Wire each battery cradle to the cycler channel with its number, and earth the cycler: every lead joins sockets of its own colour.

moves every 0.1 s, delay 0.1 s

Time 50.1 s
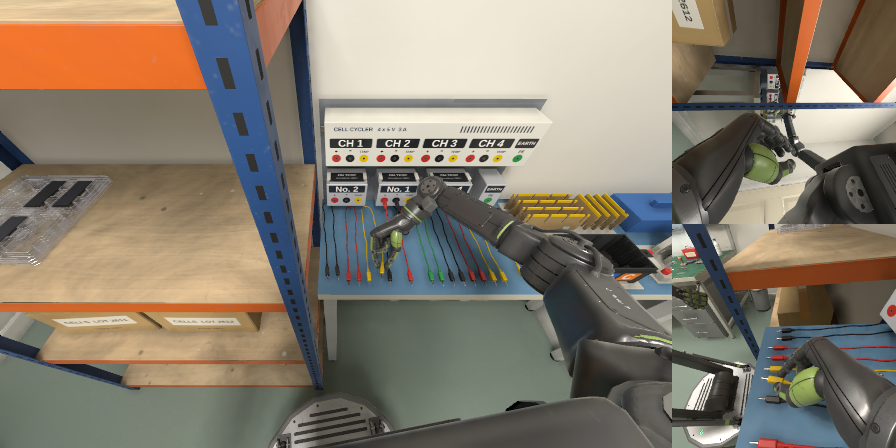C549 R529639341487576436405509530000t515536624i516557625m506544564r490542557l478541551e592587302 L444639235575434504492485401010t515466625i521441626m504441626r487440622l472438609e433608174 E491549

R514488508496542495500t502511497i502489496e542482469
R514489509493540494500t502509497i502491496
R513490511488539492500t502508498i502492497
R513492512485538492500t501510497i501491497r500501500
R514493513483538494500t501512496i501489496
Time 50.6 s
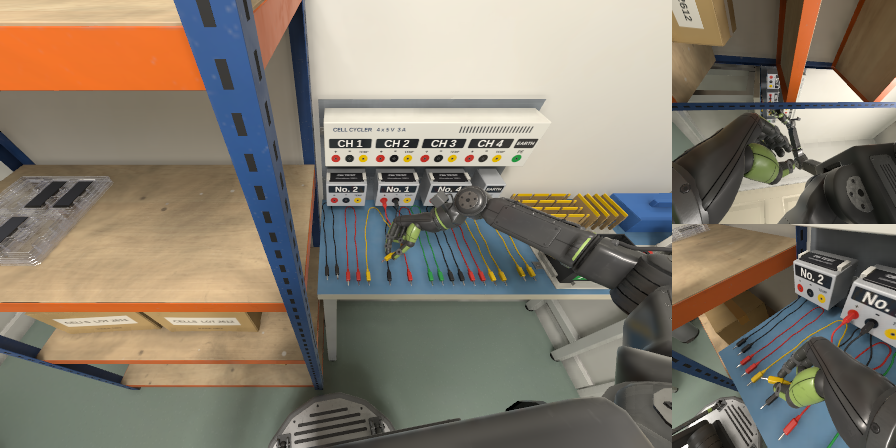C549 R535633347453574451452525584001t515536624i517557625m506546563r490543556l478542551e612577289 L444639235575434504492485401010t515466625i521441626m504441626r487440622l472438609e433609175 E491549

R515495513482538496500t502513496i502487495
R515496513483539499500t503515495i503485494
R515497514485539501500t503517494i503483493
R516496515487540502500t503515495i502485494
R515497515489540504500t502513496i501487495
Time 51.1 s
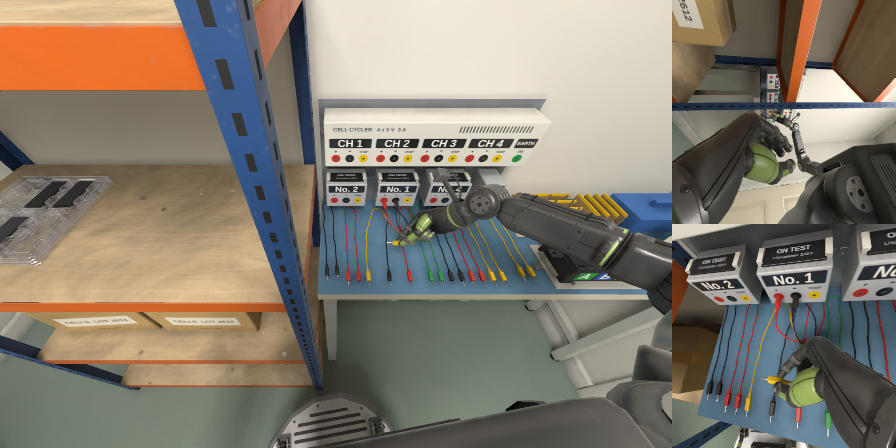C549 R541630353431565469510551585000t515536624i517557625m506545563r490543556l478542551e616571285 L444639235575434504492485401010t515466625i521441626m504441626r487440622l472438609e433609174 E491549

R514499515491541505500t502508498i501492497e505494495
R513500516492541506500
R511499516493541507500
R510501516494541508500
R508502517495541510500
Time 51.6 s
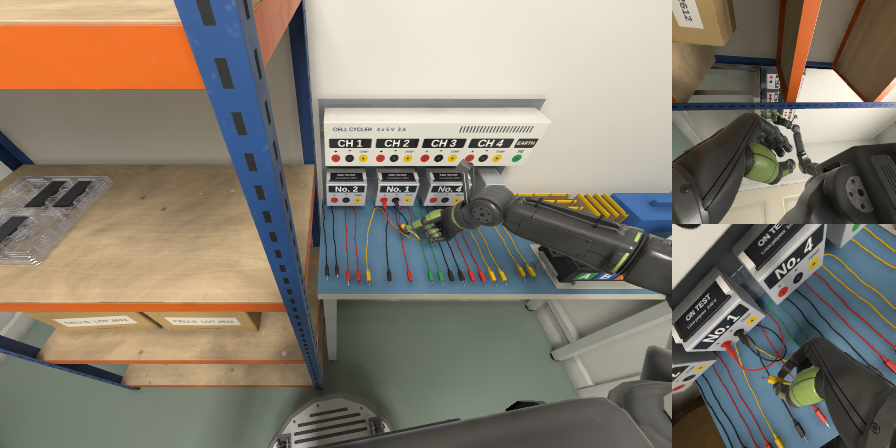C549 R550629364419555520558569543001t515536624i516557625m506545563r490543556l478542551e618570283 L444639235575434504492485401010t515466625i521441626m504441626r487440622l472438609e433608174 E491549

R507503520497538511500
R506504524498533511500
R505504526499524508500
R504503524499512504500e489505513
R502502517
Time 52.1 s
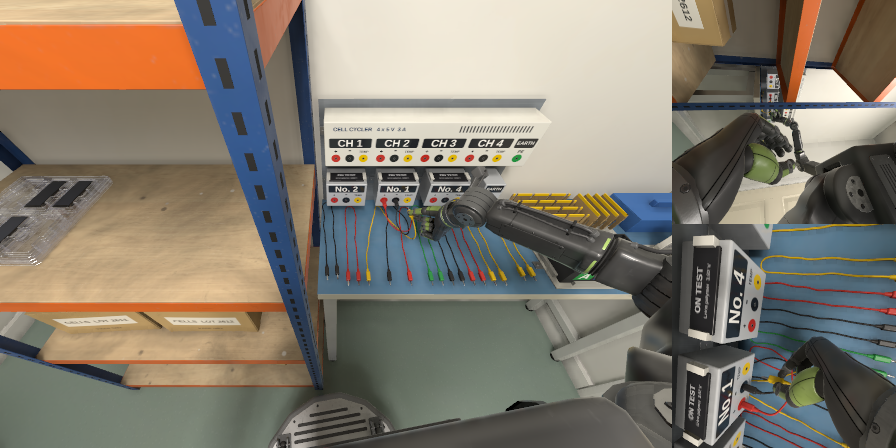C549 R554631377436544563558581502001t515536625i516557625m506545563r490543556l478542551e614576287 L444639235575434504492485401010t515466625i521441626m504441626r487440622l472438609e433608174 E491549

R500500508
hold
hold
hold
hold
R499499503
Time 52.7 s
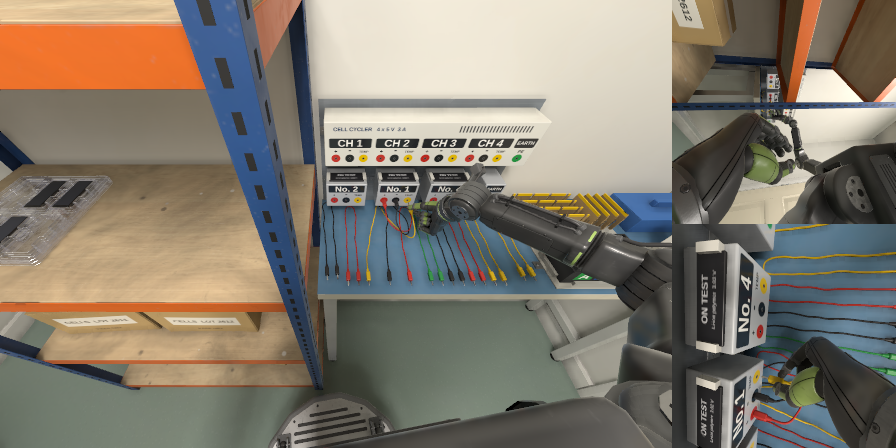C549 R555631382438544565557582500001t515536625i516557625m506545563r490543556l478542551e612576290 L444639235575434504492485401010t515466625i521441626m504441626r487440622l472438609e433608174 E491549

R498499505
R498499506
R499499506
R499498506
R499499505
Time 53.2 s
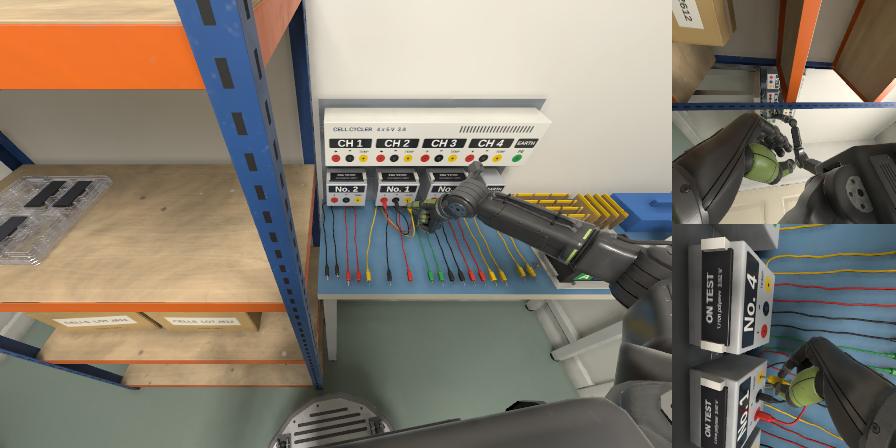C549 R554631384438544565557582500001t515536625i516557625m506545563r490543556l478542551e610577291 L444639235575434504492485401010t515466625i521441626m504441626r487440622l472438609e433608174 E491549

R500499504
Rt501510497i501491497
Rt502512496i502489496
Rt502514495i502487495
Rt503515494i503485494
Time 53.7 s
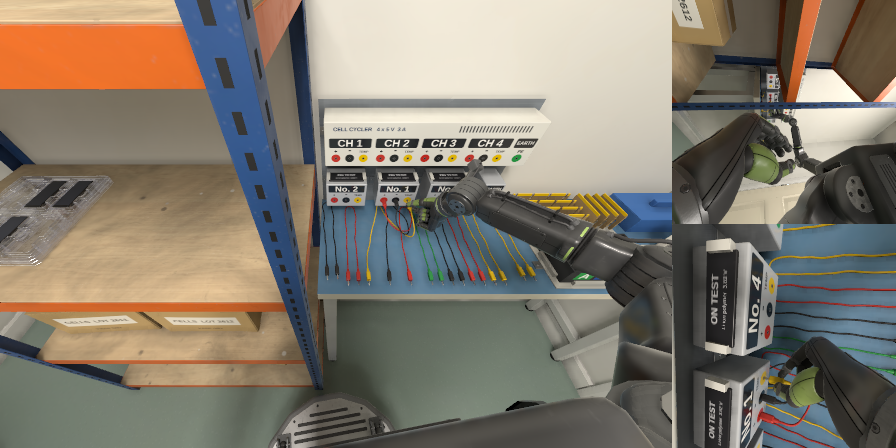C548 R555631385438544565557582500000t514536624i516557625m506545563r490543556l478542551e610577292 L444639235575434504492485401010t515466625i521441626m504441626r487440622l472438609e433608175 E491549

Rt503517494i503483493
Rt504518493i504481492
R498499503499501500500t504524490i504475488
R497498504497503500500t504525489i503474487
R495496506494505501500t505525489i499474486
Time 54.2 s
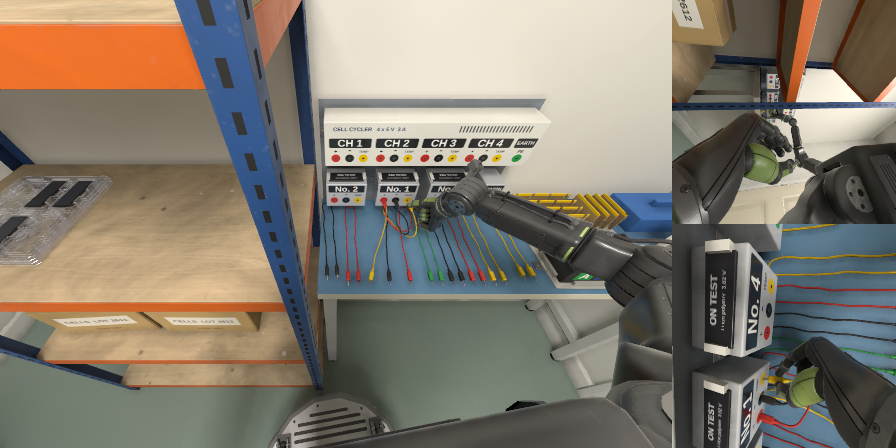C548 R555631385438545565558582498000t514538624i522556625m506545563r490543556l478542551e609577292 L444639235575434504492485401010t515466625i521441626m504441626r487440622l472438609e433608174 E491549

R495496508492506500500t507525489i502474487
R495497510491506500500
R495498511491506500500t510525489i504475488
R495498511492506500500
R494498511493506500500
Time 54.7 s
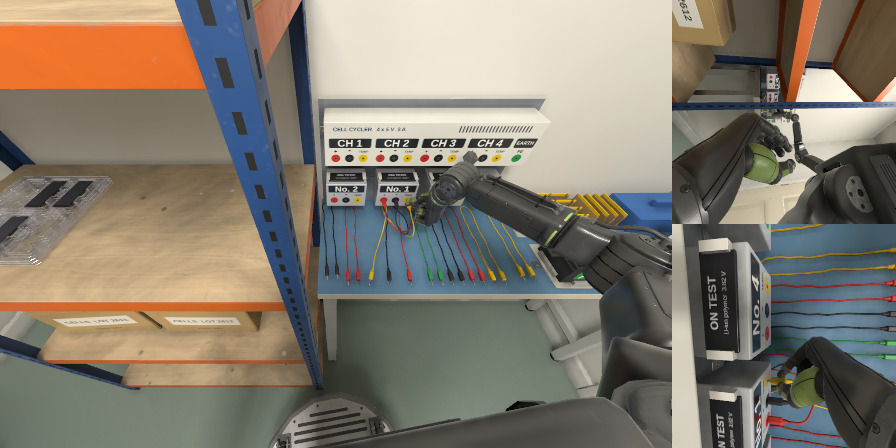C548 R554631388445554563556580481000t510538623i517557625m506545563r490543556l478542551e604577298 L444639236575434504492485401010t515466625i521441626m504441626r487440622l472438609e433608175 E491549

R495498511495504500500t513524490
R496498511
R498497510t509524490
R499497509
R498497507
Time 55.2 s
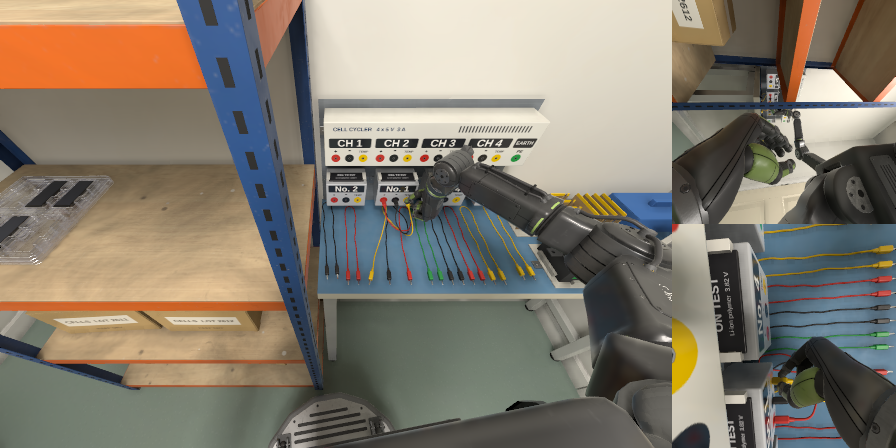C548 R554630390448560562555578471000t510539623i516557625m506545563r490543556l478542551e600576303 L444639236575434504492485401010t515466625i521441626m504441626r487440622l472438609e433609175 E491549

R497497507
R495497507
R494498507
hold
hold
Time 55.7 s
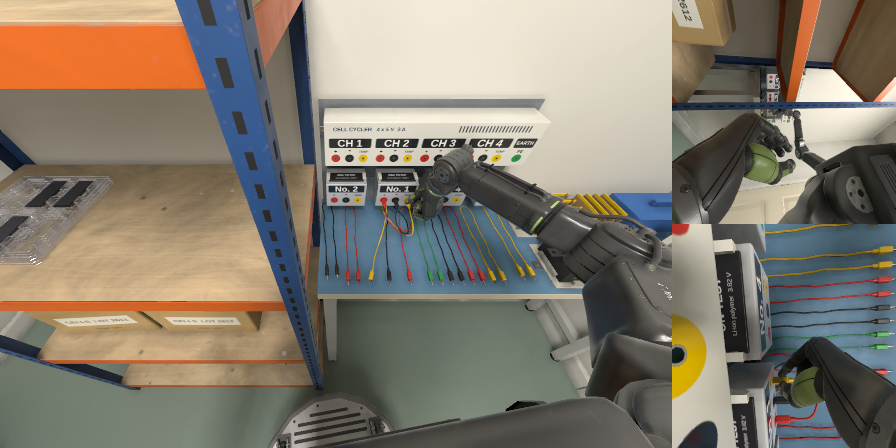C548 R554630390449560562555578470000t508541622i516558625m506545563r490543556l478542551e600576303 L444639236575434504492485401010t515466625i521441626m504441626r487440622l472438609e433608175 E491549

R497500504t507516494i503480492
R500500501t502505499i501494498
R500501500501500501500t500499500i500501500
R499500500t500498500i500502500
R499500499
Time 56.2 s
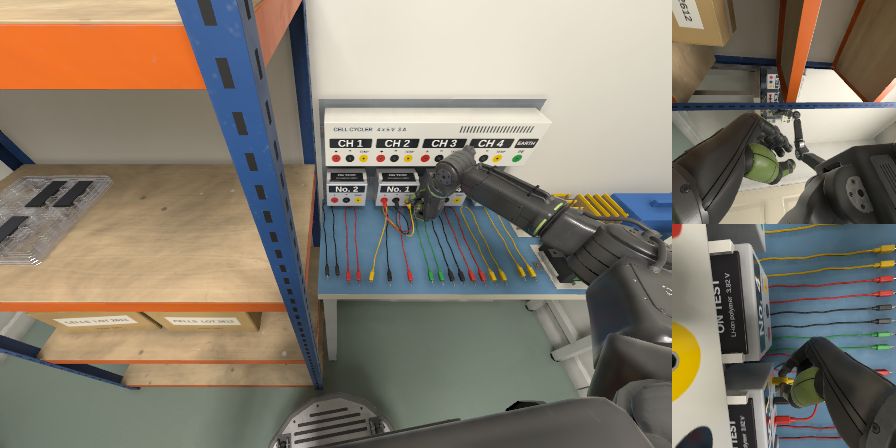C549 R554630389448559562555579471000t507538623i516560625m506545563r490543556l478542551e601576301 L444639235575434504492485401010t515466625i521441626m504441626r487440622l472438609e433608174 E491549

R500498497
R503493490
R504488482500498500500
R500487477501486498500e518489487
R494489476502472497500t502499500i500499500m500500502r500499502l500499501
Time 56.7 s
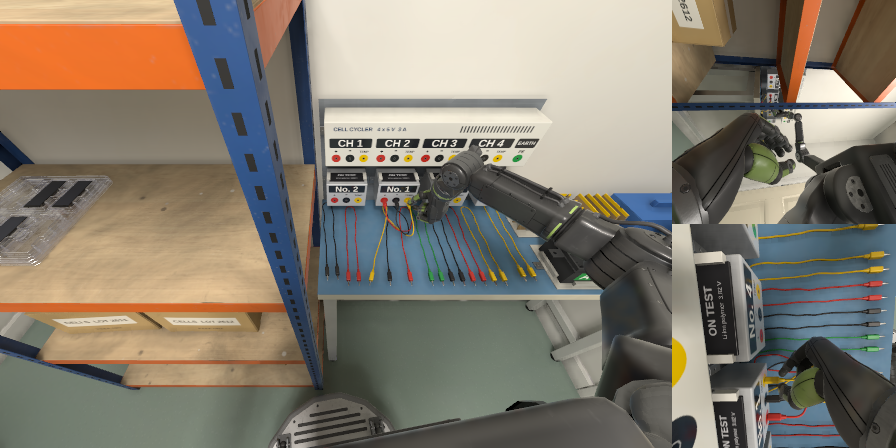C549 R555627383446559561556579473001t508538623i516561625m506545563r490543556l478542551e605575298 L444639235575434504492485401010t515466625i521441626m504441626r487440622l472438609e433608174 E491549

R490493479504460497500t504497501m500498504r500498503l501498503
R487496481506454497500t505497501m500498508r500498507l501498506
R484498483508453498500t505497502m500499504r500500505l500500504
R482498483509452499500t503498501m500500502r500499503l500499503
R479500482510452499500m500500502r500500502l500500502
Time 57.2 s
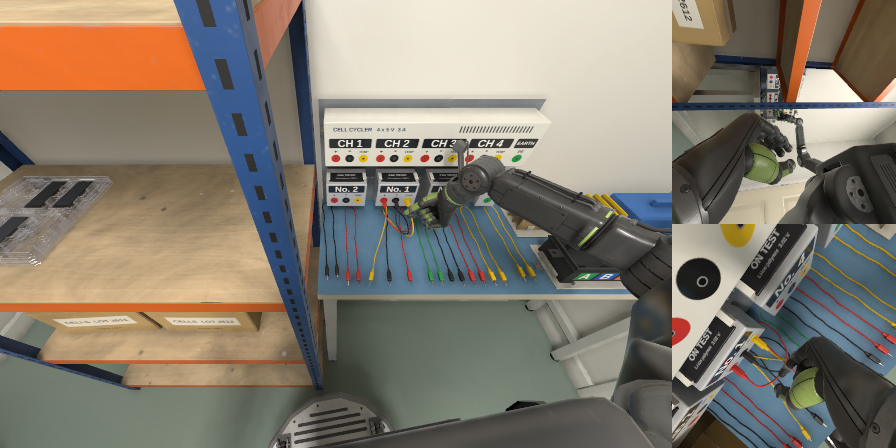C549 R549625372421558520562575522002t513535624i516560626m506543569r490541562l479540556e611572292 L444639235575434504492485401010t515466625i521441626m504441626r487440622l472438609e433609174 E491549

R476501482512453499500r500500502
R474502482515453500500t501500500r500500502l501500502e495504504
R473502482517454502500m500500502r500500502e494505505
R474503482519455503500m500500502
R473505482521456504500m500500502r500499501l500500501
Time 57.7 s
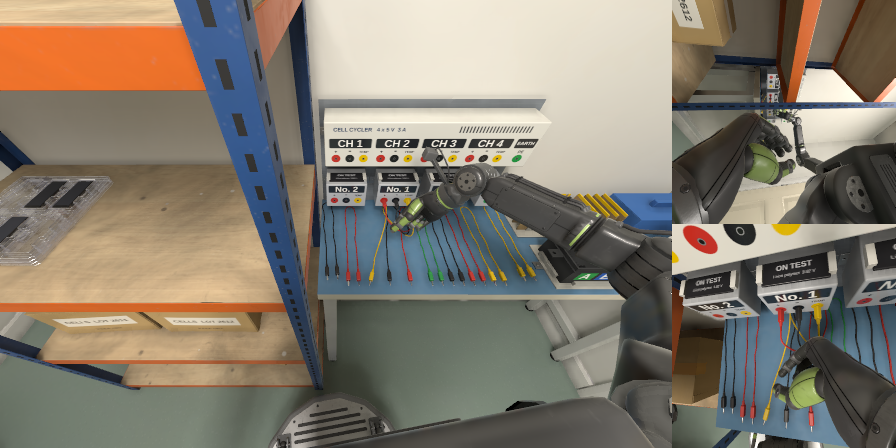C549 R535626359431562463510559580003t515533624i516560626m507543572r490541565l479539559e610574293 L444639235575434504492485401010t515466625i521441626m504441626r487440622l472438609e433608174 E491549

R475506483523457507500m500500502
R475507483522458510500
R476509484518457511500
R476510485514455510500
R476511487511453509500
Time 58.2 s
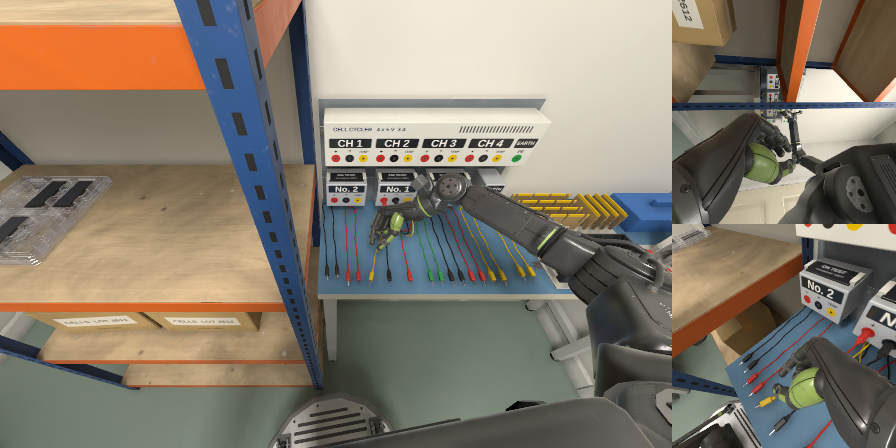C549 R523630350458571443438523575003t515533624i516560626m507543574r490540566l479539560e602583296 L444639235575434504492485401010t515466625i521441626m504441626r487440622l472438609e433608174 E491549

R477512488508453508500
R480513490505454506500
R484514491504457504500
R489515494503471502500
R494516496501487501500
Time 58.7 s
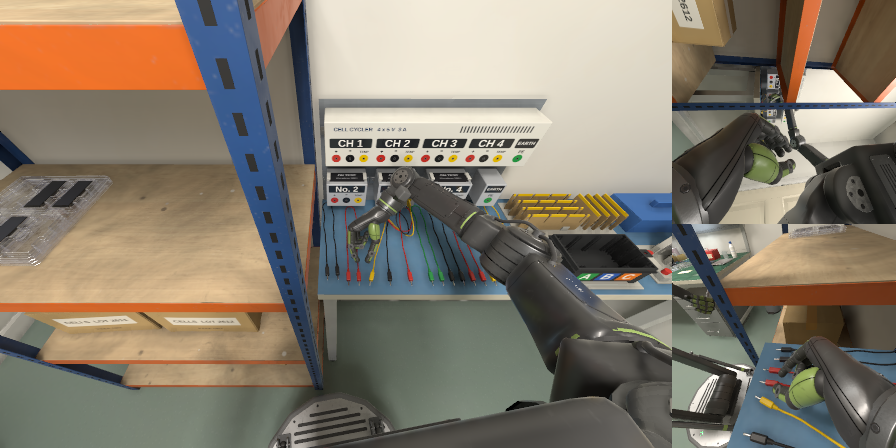C549 R514638343501576435401507507003t515533624i516560626m507543574r490540566l479539560e575588310 L444639235575434504492485401010t515466625i521441626m504441626r487440622l472438609e433608174 E491549

R499511497
R501504498501499500500
R501500500e502497501
Re501496502
hold
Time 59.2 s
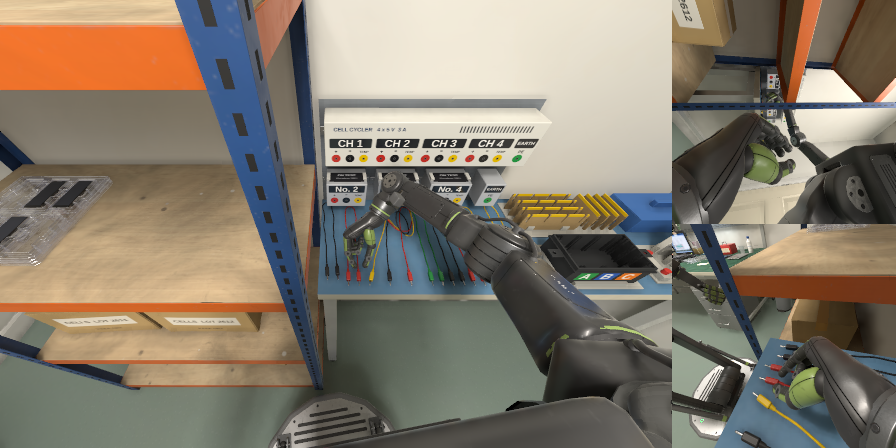C549 R514642343505576436400507501003t515533624i516560626m507543574r490540566l479539560e568588312 L444639235575434504492485401010t515466625i521441626m504441626r487440622l472438609e433609174 E491549

hold
R500502494
R499506490
R500509491
R500510496
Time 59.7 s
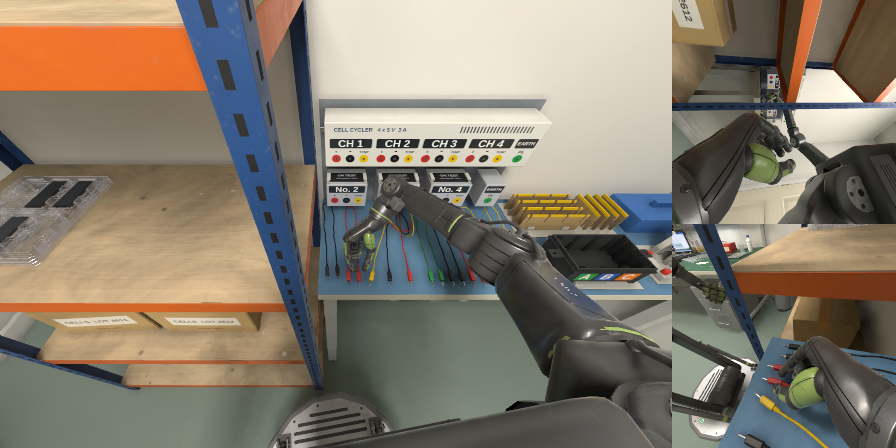C549 R513643341505576436400507501003t515533624i516560626m507543574r490540566l479539560e570589311 L444639235575434504492485401010t515466625i521441626m504441626r487440622l472438609e433609174 E491549

R500510500
R500509500
R500505500
Ri499502500
hold
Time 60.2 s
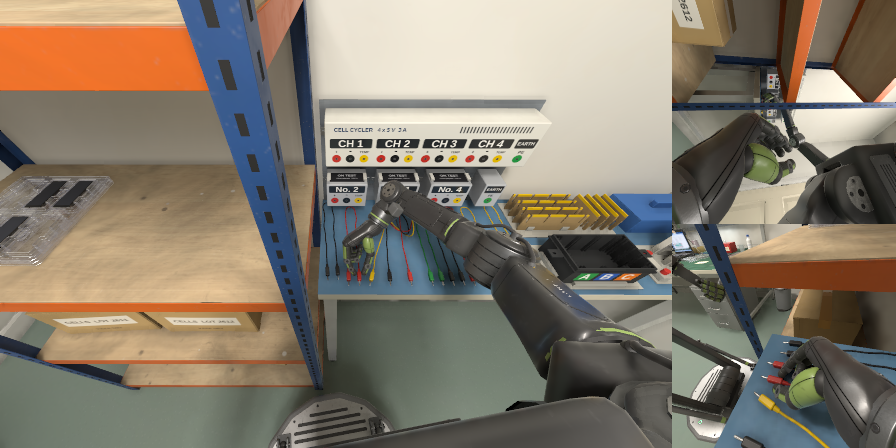C549 R513647340504576436400506501003t515533624i516558625m507543574r490540566l479539560e569591311 L444639235575434504492485401010t515466625i521441626m504441626r487440622l472438609e433609175 E491549

Ri499503501
hold
R501502500i499504501
R502501499t500505500i500498501
Ri500497501
Rt500503500i499500500
R501502499t501507498i501493497m500500499r500500499l500500499
Rt501514495i502486494m500500497r500500497l500500497
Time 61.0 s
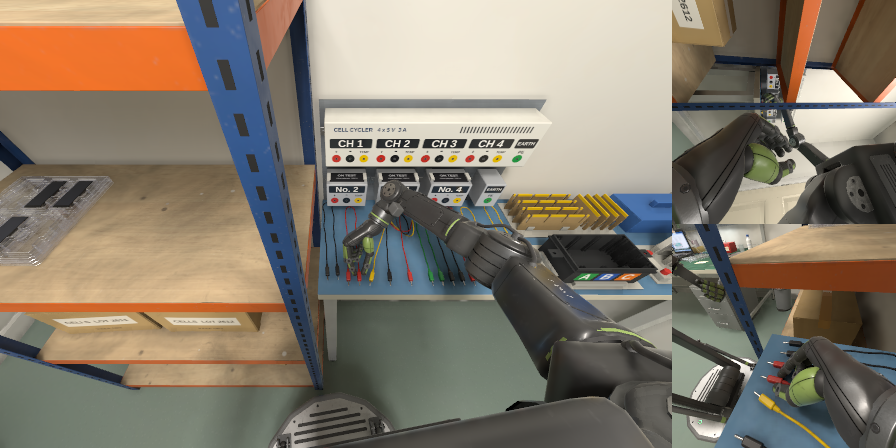C549 R513646340504577436400506501001t515535625i516558626m507543574r490540566l479539560e569591310 L444639235575434504492485401010t515466625i521441626m504441626r487440622l472438609e433609174 E491549

Rt502519492i503480491l501500497
Rm500500497r500500497
Rt502519492m500500497r500500497l501501498
Rm500500497l501500498
Rm500500497r500500497l500500498
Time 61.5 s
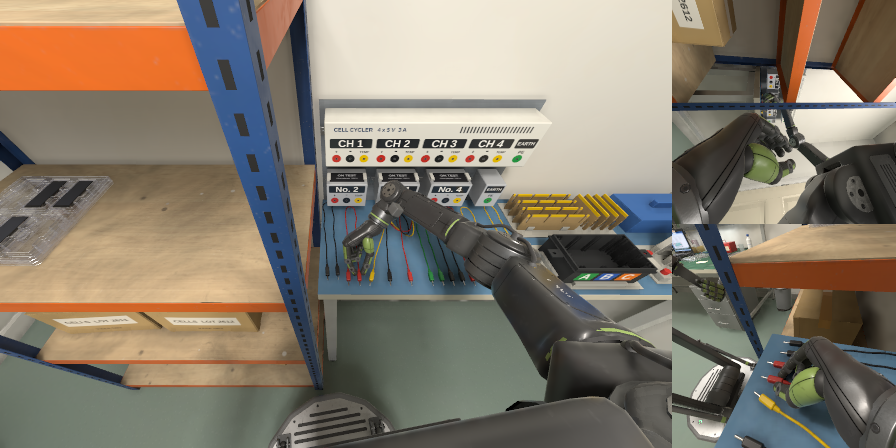C549 R513647340504576436400506501000t515536624i516556625m507543571r490540562l479539557e569591310 L444639235575434504492485401010t515466625i521441626m504441626r487440622l472438609e433609174 E491549

Rt502519493m500500497r500500497l500500498
R501500500
R501492500500501499500m500500497r500501498l500501498
R500484501500505500500
R500481503500518501500t501514496i502487496m500500497r499501498l500501498
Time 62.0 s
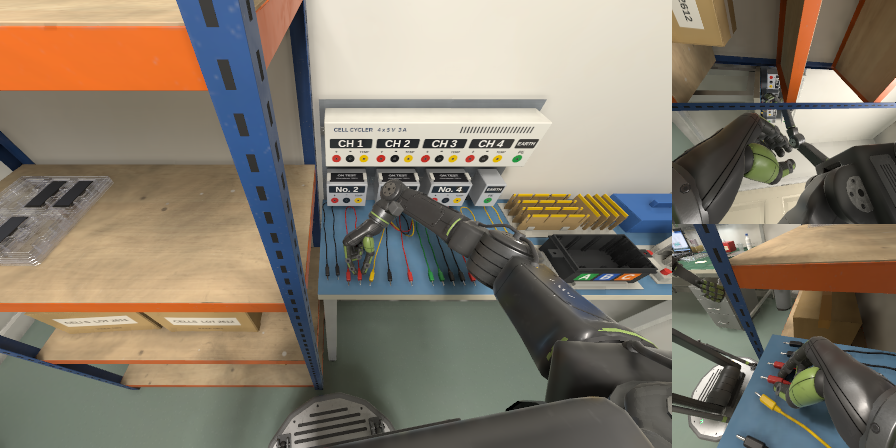C549 R513645340504576436400507502000t515536624i516556625m507544566r491540558l479540553e570590310 L444639235575434504492485401010t515466625i521441626m504441626r487440622l472438609e433609174 E491549

R501483504500531502500t501509498i502492498m500501498r499501498
R501484505501539503500i502490497l500501499e556503470
R500485505503542505500m500501499r500502499e555501466
R498486506504543505500t502512496i502487495e550498464
R497488507504541505500t502514495i502486494e540494468
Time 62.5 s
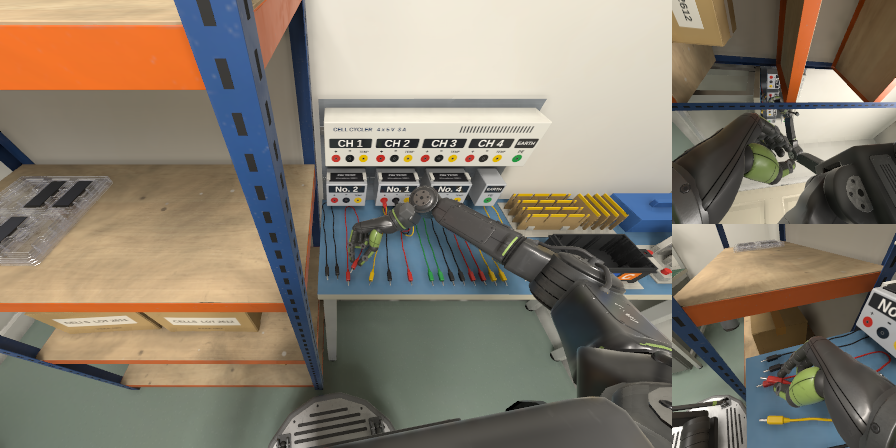C549 R512637343468577445415503553000t515536624i517557626m507545563r490542556l478542551e593591298 L444639235575434504492485401010t515466625i521441626m504441626r487440622l472438609e433609174 E491549

R495490507501537502500t502516494i502484494e527491480
R494492507497532499500t502518493i502483493e513497488
R493493508494529498500t502516494i502485494e500511490
R493494510491532498500t502513496i502486495e488527488
R493495512488536498500t503516494i503483493e479532491
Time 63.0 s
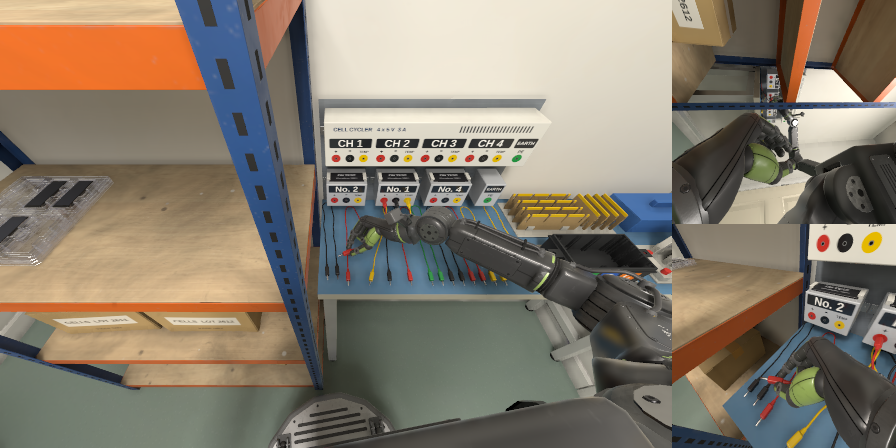C549 R508632348440576477469504595000t514537624i516557625m507545563r490543556l478542551e604591288 L444639235575434504492485401010t515466625i521441626m504441626r487440622l472438609e433609174 E491549

R494495515486539499500t503518493i503481492
R493495517484540500500t504519493i504480492
R493497517482539503500
R493498517482539506500t503519493
R493500517482538509500
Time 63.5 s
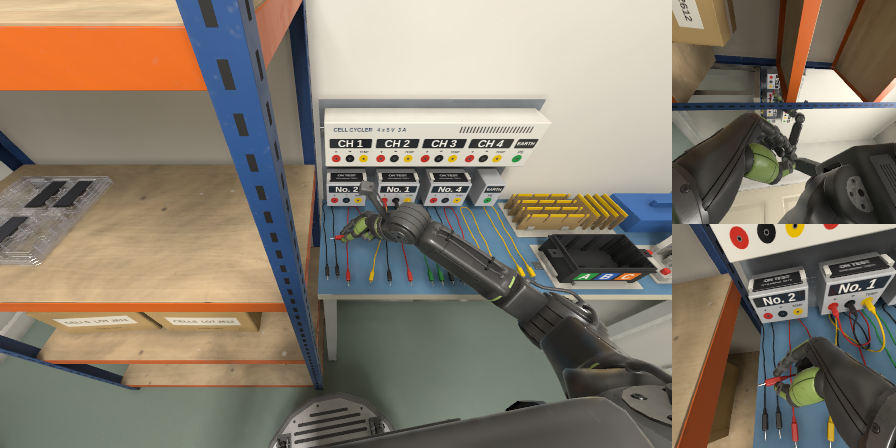C549 R505630357430571502536533587000t513538624i526554625m507545563r490543556l478542551e590605288 L444639235575434504492485401010t515466625i521441626m504441626r487440622l472438609e433609175 E491549

R493500516483537512500t506517493i493486493e464513508
R494501516485537514500t504509497i496494497e467512505
R494501516487537516500t504507497i496494497e466512501
R494503516490537518500t504493505i496506504m499499512r500497510l501497509e466513497
R494503517492537518500e466512495
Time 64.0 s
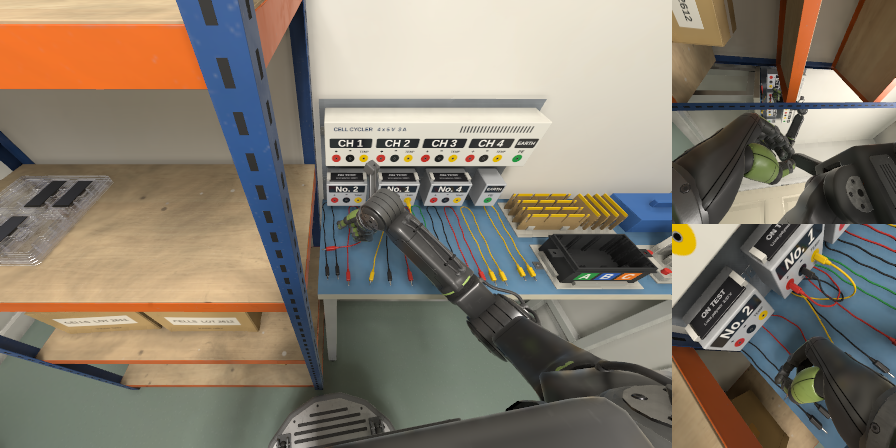C549 R501629367425557534566566536000t509549620i518546622m507545563r490543556l478542551e572612291 L444639235575434504492485401010t515466625i521441626m504441626r487440622l472438609e433609174 E491549

R494504520495535516500t507494503e467508498
R494504524498530513500t508504499i501495498m500500501r500500501l500500501e473501503
R496503522500518508500t508501500i500499499m500500497r500500497l501500497e484497506
Rt507500501
Rt506499501i500502501m500500497r500500497
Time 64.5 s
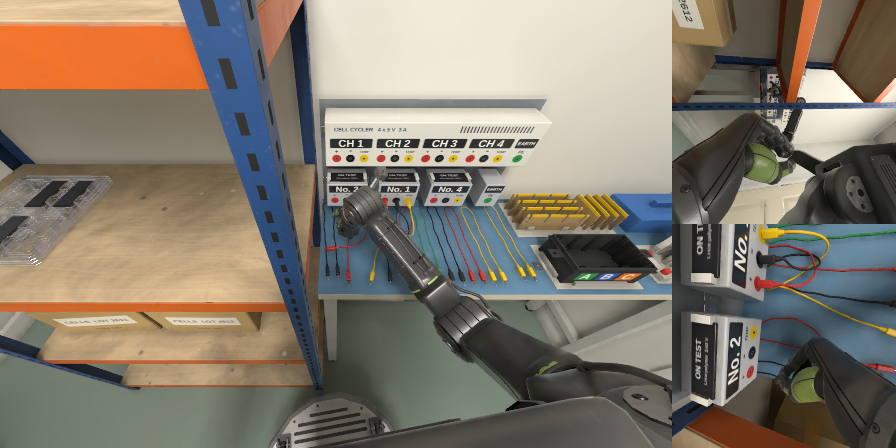C549 R499631378438544565557582500000t508546622i518546624m506544572r490540564l479539558e557615291 L444639235575434504492485401010t515466625i521441626m504441626r487440622l472438609e433608174 E491549

Rm500500497r500501498l500501498
R501499499500499500500i501502501l500501499
R501499494500495497500t506494501i500505501m501500500r500501501l500501500
R502499487500488496500t505488502i499512502m500500504r500500502l500500502
R504500479500475498500t504484502i498516502m500500505r500500505l500499504
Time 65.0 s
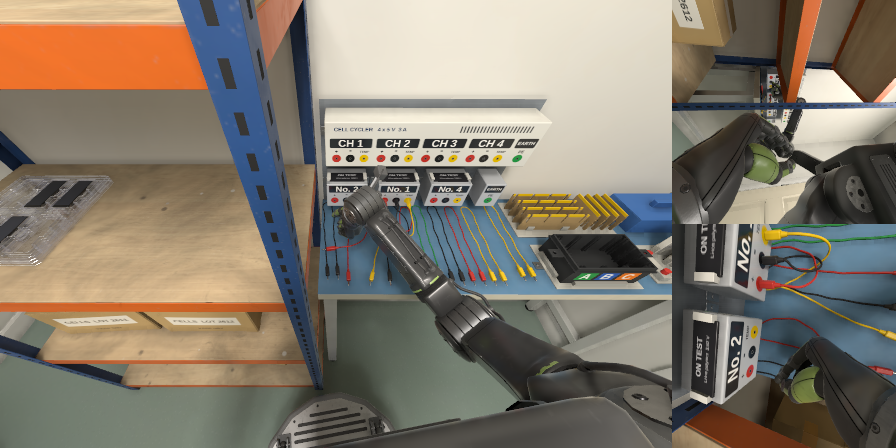C549 R499631377435545561559580503000t509545622i519548624m506544569r490541562l479540556e558614291 L444639235575434504492485401010t515466625i521441626m504441626r487440622l472438609e433608174 E491549

R506500476498464502500i499515502r500499503l500499503
R506502477496457506500t501493500i499507500m500500502r500500502l500500502
R505504480497456506500t501498500
R503503486505458496500i499500500e523484510
R500502490516462487500e517484512
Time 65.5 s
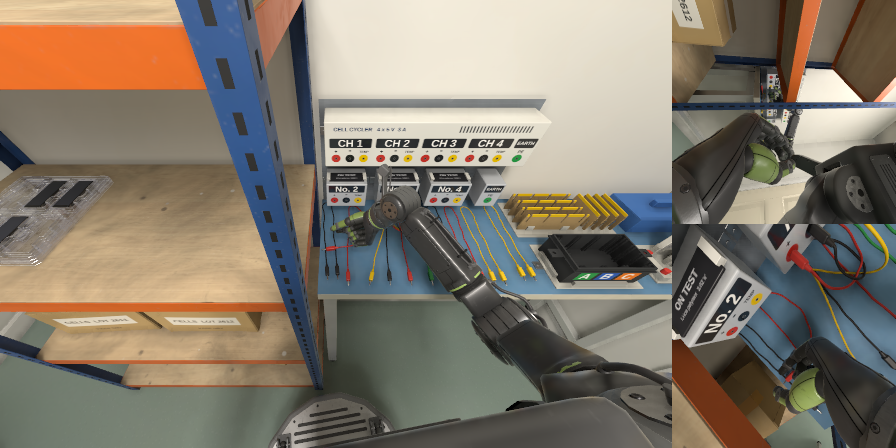C549 R500632363410543506542583537009t513530624i517564626m506544574r490540566l479539560e573612289 L444639235575434504492485401010t515466625i521441626m504441626r487440622l472438609e433608174 E491549

R499503492525468482500t501501501
R498504493532472482500
R498504495535472485500i499500499
R498506497533471490500
R499509500530469495500t501500500i499500500
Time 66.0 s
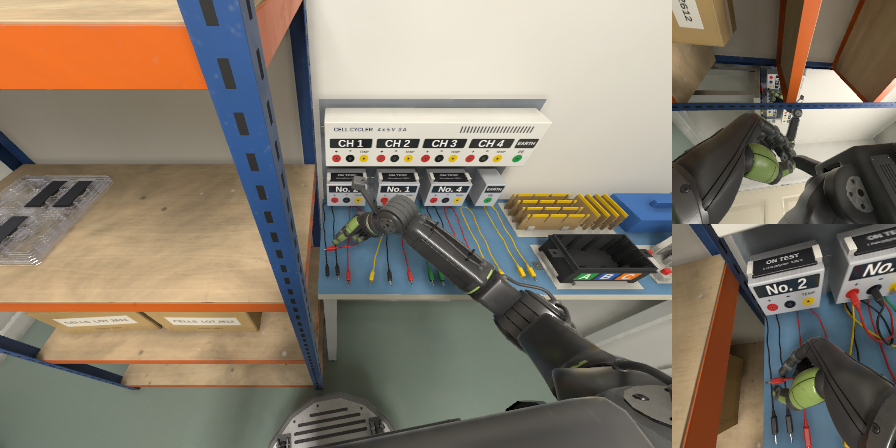C549 R500635359430571490523536590008t514531625i516563626m506544574r490540566l479539560e582608290 L444639235575434504492485401010t515466625i521441626m504441626r487440622l472438609e433609174 E491549

R499511502524469498500
R499512505514477500500
R499511507506487500500
R500507505
R500502502
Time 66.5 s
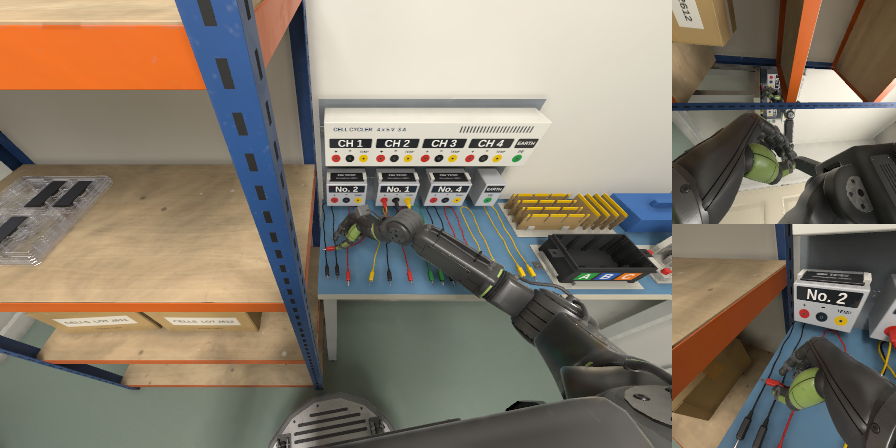C549 R499641360437577486486507599008t515531625i515563626m506544574r490540566l479539560e588605289 L444639235575434504492485401010t515466625i521441626m504441626r487440622l472438609e433608174 E491549

hold
hold
R494502499500502501500
R489505499500504501500e493506499
R491509499
R497511500
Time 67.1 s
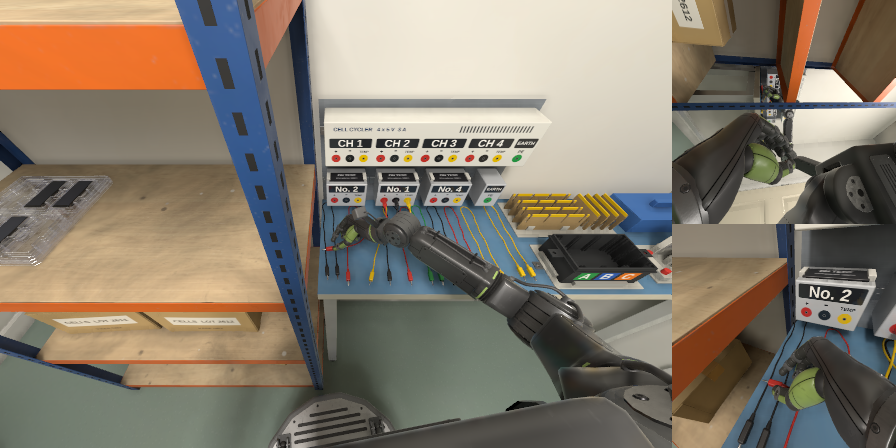C549 R497643360437576487488507599008t515531625i515563626m506544574r490540566l479539560e586606289 L444639235575434504492485401010t515466625i521441626m504441626r487440622l472438609e433608174 E491549

R500511500500501500500
R500508500
R500504499
hold
hold
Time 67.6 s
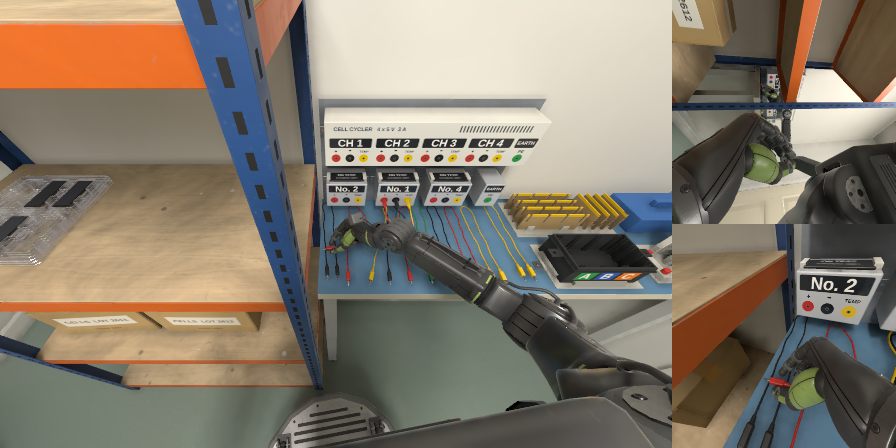C549 R496646361436576489490506599007t515531625i516562626m506544574r490540566l479539560e585607289 L444639235575434504492485401010t515466625i521441626m504441626r487440622l472438609e433608174 E491549

hold
R500501499
R500500499t500506500i500495500
Ri500494500
R500500500t500506500i500493500
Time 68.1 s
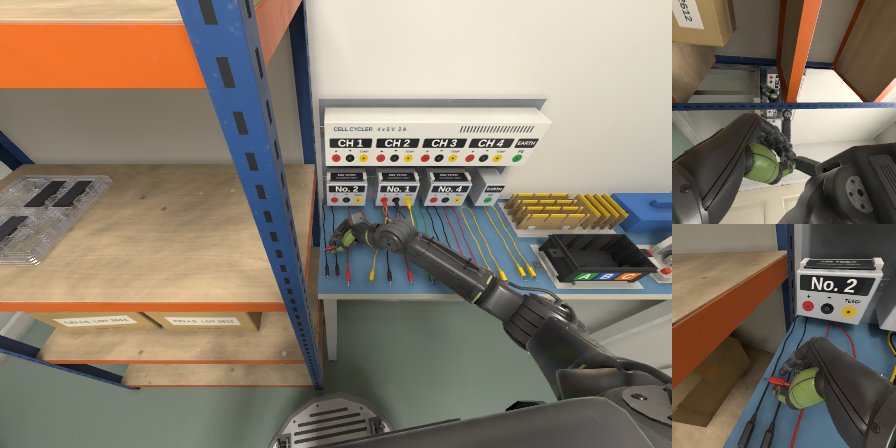C549 R496646361436576488490506599006t515532625i516563626m506544574r490540566l479539560e585607289 L444639235575434504492485401010t515466625i521441626m504441626r487440622l472438609e433608174 E491549

Rt500506500i501493500
Rt501507497i502491497m500500499l500500499
Rt502515494i503484493m500500497r500500497l500500497
Rt502518492i503482491l501500497
Rt501512496i501489496m500500497r500500497
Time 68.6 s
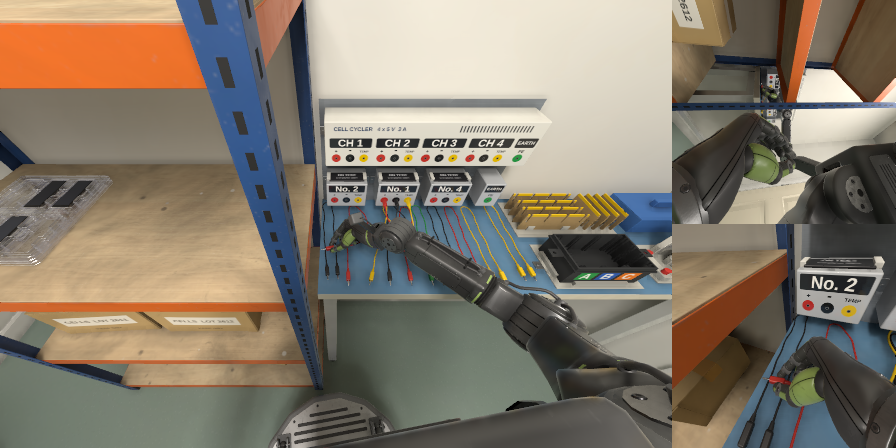C549 R496646360436576488490507599000t515536624i516557626m506544572r490540564l478539558e585607289 L444639235575434504492485401010t515466625i521441626m504441626r487440622l472438609e433608174 E491549

Rt501509497i501491497m500500497r500500497l501501497
Rm500500497
Rm500500497r500500497
R500498500m500500497r500500497l500500498
R500491498
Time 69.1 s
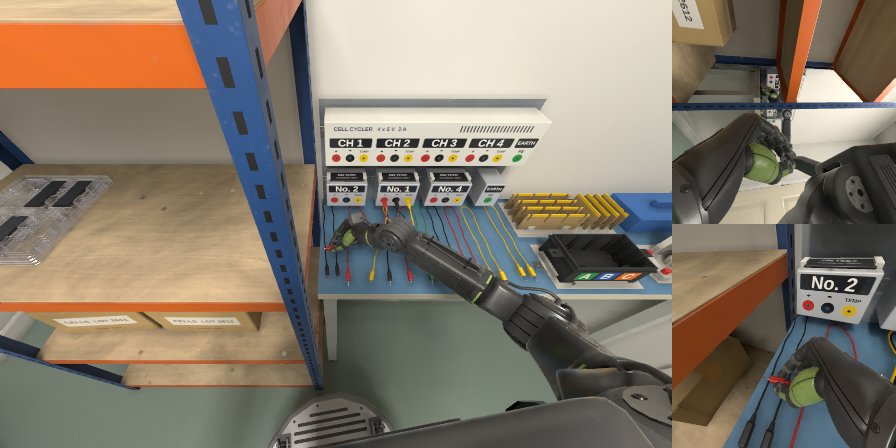C549 R496646360436576488490507599000t515536624i516557626m506544568r491540560l479540554e585607289 L444639235575434504492485401010t515466625i521441626m504441626r487440622l472438609e433608174 E491549

R501483495499502500500m500500497r499501498l500500498
R501477493496514500500
R501475494493527500500m500500497r499501498l500501498
R501477497488534502500t502510497i502490496r500501499
R502480500483535504500t502512496i502488495m500501498r500501499l500501499
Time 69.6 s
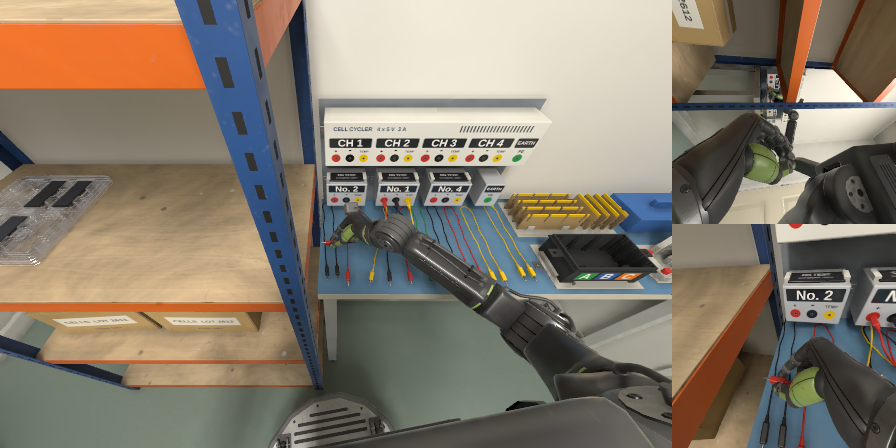C549 R497636358434575499515515598000t515536624i516557626m506544564r490541557l479541552e584610286 L444639235575434504492485401010t515466625i521441626m504441626r487440622l472438609e433608174 E491549

R502486503478532508500t502515495i502486495r500502499
R502490506475529512500t502517494i502484494l500501500e475503508
R503494508477528515500t502518493i503482493
R503495509481530516500t502516495i503484494
R502497510486533514500t503517494i503482493
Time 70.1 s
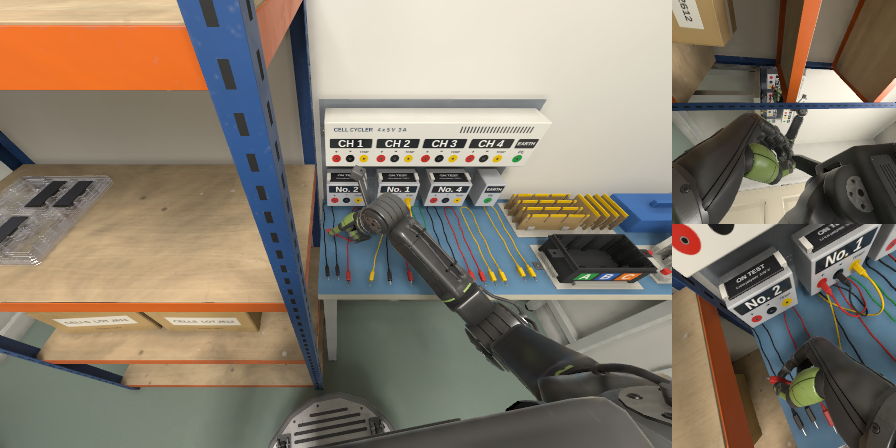C549 R498630361423563511555556562000t515537624i516557626m506545563r490543556l478542551e571614287 L444639235575434504492485401010t515466625i521441626m504441626r487440622l472438609e433609174 E491549

R501497514491536512500t503515495i503484494
R500499518494538511500t503517494i503482493e478503502
R499502521496538510500t503516495i503484494e480499506
R500504527498533511500t502514496i502486495e477498505
R500505529499526512500t502508498i502491497
